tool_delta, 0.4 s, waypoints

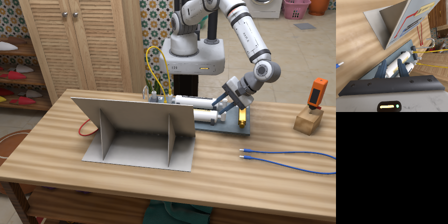R 170 634 903, -64 75 18, -62 -64 45, 30. Base. Camera 1597, -2 58 81, 100 3 0

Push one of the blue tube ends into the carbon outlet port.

R504462475509503445500 B500500500
